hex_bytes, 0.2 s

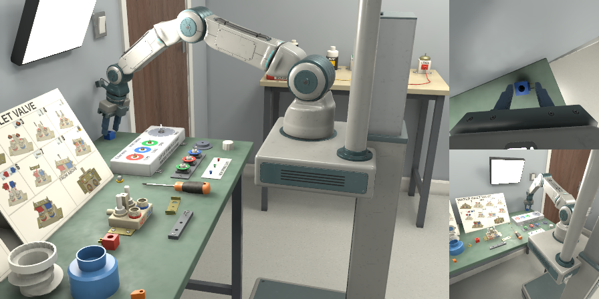R -415 568 1662, -27 95 16, 51 0 86, 46. Base. Camera 603, 0 36 93, 100 0 0

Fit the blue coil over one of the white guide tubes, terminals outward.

7FD7F67F98118007CA943800800800
